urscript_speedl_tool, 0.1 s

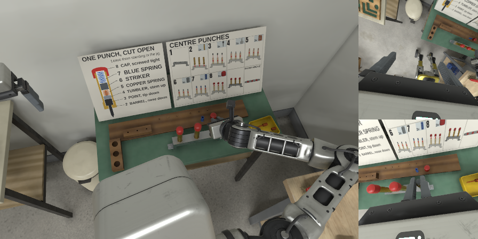R 136 857 442, -19 74 64, 96 0 29, 12. L -367 484 270, 0 100 0, 95 0 31, 110. Base. Camera 1024, 0 89 46, 100 0 0

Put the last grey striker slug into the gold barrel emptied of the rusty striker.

speedl(in_tool([-0.006, 0.003, 0.003, 0.00, 0.00, 0.00]), a=5) # right
rq_move(236) # right
speedl(in_tool([0.000, 0.000, 0.000, 0.00, 0.00, 0.00]), a=5) # left
rq_move(0) # left
set_base([0.000, 0.000, 0.00])
